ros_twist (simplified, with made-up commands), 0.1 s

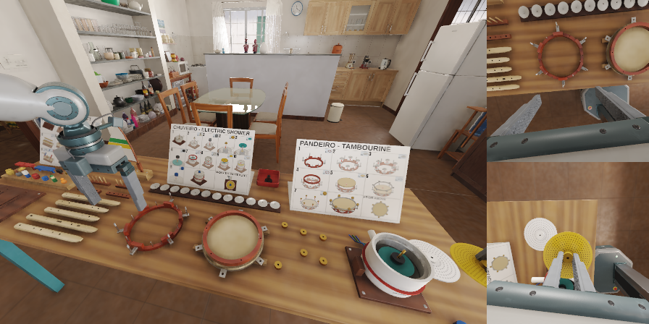R 423 -505 178, 1 -1 -100, -98 22 -1, 22. L 419 396 237, 0 0 -100, 0 -100 0, 128. Base. Camera 141 13 585, 82 13 -55, 15 -99 0

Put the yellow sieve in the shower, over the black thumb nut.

right_twist: {linear: {x: 0.044, y: 0.219, z: 0.004}, angular: {x: -0.01, y: -0.02, z: 0.79}}
right_gripper: {position: 0.000}
left_twist: {linear: {x: 0.000, y: 0.000, z: 0.000}, angular: {x: 0.00, y: 0.00, z: 0.00}}
left_gripper: {position: 0.128}
cmd_vel: {linear: {x: 0.000, y: 0.000}, angular: {z: 0.00}}
